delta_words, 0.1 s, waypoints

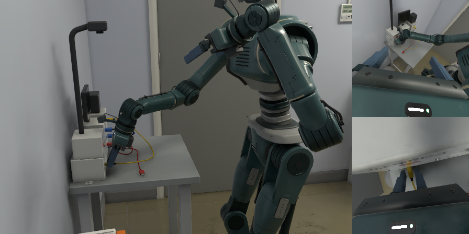R -246 525 1193, -42 91 -5, -14 0 99, 24. L 74 129 984, -57 50 65, 74 -3 67, 110. Base. Camera 576, -1 29 96, 100 2 0

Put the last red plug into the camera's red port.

R right 0 tipaway 0 open 5 L right 0 B501501500
